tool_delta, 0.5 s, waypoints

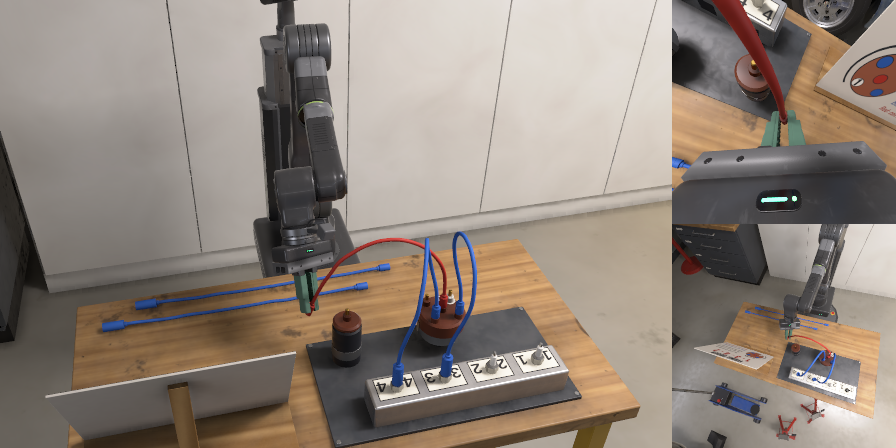R -48 926 994, 13 86 -50, -74 -25 -63, 10. Base. Camera 1043, 0 59 80, 100 0 0

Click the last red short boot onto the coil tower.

R574479468494519553490 B500500500
